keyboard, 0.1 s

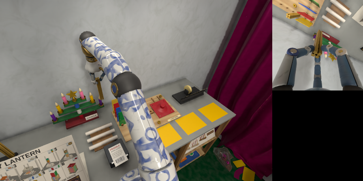R -229 462 640, -7 99 16, -90 1 -43, 22, tips 0 -19 146, 17 10 146, -17 9 146. Base. Camera 858, 0 65 76, 100 0 0

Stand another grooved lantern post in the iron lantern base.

> x15 B 0 18 0.0
